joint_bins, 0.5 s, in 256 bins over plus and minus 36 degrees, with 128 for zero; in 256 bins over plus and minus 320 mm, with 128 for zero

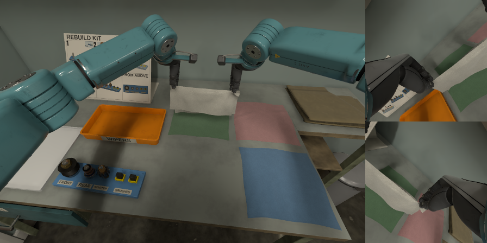R joints 107 16 -104 62 -107 59 -125, 690 -105 200, 0 0 -100, 100 -1 0, 0, tips 13 39 125, 22 47 125, 3 49 125. L joints 90 15 -71 62 48 -75 46, 690 105 201, 0 1 -100, -100 -1 0, 0, tips 15 -34 124, 21 -46 124, 4 -49 124. Torso joints 282. Base. Head 7 45. Camera 159 10 540, 71 9 -70, 12 -99 0

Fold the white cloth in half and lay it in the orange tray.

128 127 128 127 128 128 128 0 128 128 128 128 128 128 128 128 128 128 129 128 129 128 128 128 0 128 128 128 128 128 128 128 128 128 128 130 140 128 128 128
